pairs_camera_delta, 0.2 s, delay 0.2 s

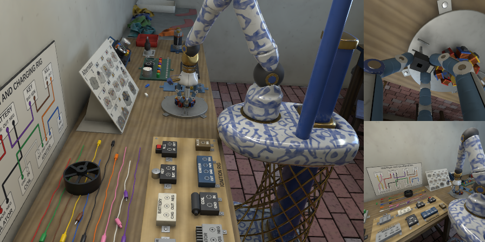R 20 -91 1443, -6 83 55, 1 -55 83, 25, tips 0 -27 147, 17 8 149, -13 10 148. Base. Camera 743, 5 -85 -52

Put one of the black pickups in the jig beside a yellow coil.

position x=-2 y=+7 z=+5 rotation rx=-0.5 ry=+1.9 rz=+3.1 grip=-15 thumb thumb_x=+0 thumb_y=+4 thumb_z=-2 index index_x=-9 index_y=-3 index_z=-4 middle middle_x=+10 middle_y=-4 middle_z=-5 | base forward=+0 left=+0 turn_left=+0.0
